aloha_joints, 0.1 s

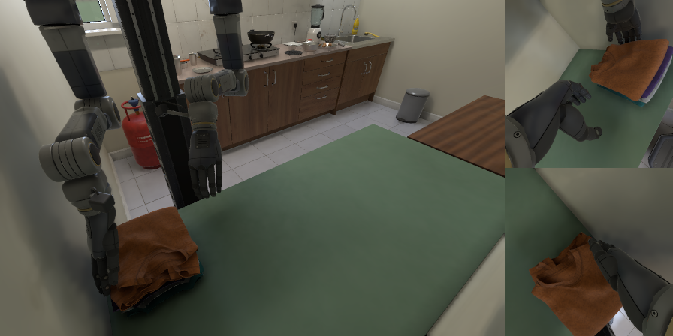R joints 13 9 -4 86 2 -84 66, 448 -234 902, 0 57 -82, 30 -78 -55, 30, tips 55 104 74, 27 144 96, 4 154 101, -17 145 98, -40 121 88. L joints 3 3 -47 98 -8 -65 17, 385 -48 957, 0 0 -100, -87 49 0, 64, tips 15 -7 124, 21 -86 125, 4 -86 125, -13 -86 122, -27 -89 109. Torso joints 769. Base. Camera 838 -180 1354, -67 42 -61, 54 84 -2
[0.054, 0.060, -0.819, 1.714, -0.131, -1.130, 0.289, 0.67, 0.015, -0.007, 0.124, 0.021, -0.086, 0.125, 0.004, -0.086, 0.125, -0.013, -0.086, 0.122, -0.027, -0.089, 0.109, 0.232, 0.151, -0.063, 1.494, 0.028, -1.465, 1.158, 0.32, 0.055, 0.104, 0.074, 0.027, 0.144, 0.096, 0.004, 0.154, 0.101, -0.017, 0.145, 0.098, -0.040, 0.121, 0.088, 0.769, 0.000, 0.000, 0.000]

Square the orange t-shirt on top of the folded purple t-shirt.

[0.054, 0.060, -0.819, 1.714, -0.131, -1.130, 0.289, 0.67, 0.015, -0.008, 0.124, 0.021, -0.086, 0.125, 0.004, -0.086, 0.125, -0.013, -0.087, 0.122, -0.027, -0.088, 0.109, 0.224, 0.150, -0.068, 1.493, 0.028, -1.463, 1.170, 0.31, 0.056, 0.104, 0.075, 0.027, 0.145, 0.094, 0.004, 0.152, 0.104, -0.017, 0.145, 0.097, -0.040, 0.122, 0.086, 0.769, 0.000, 0.000, 0.000]
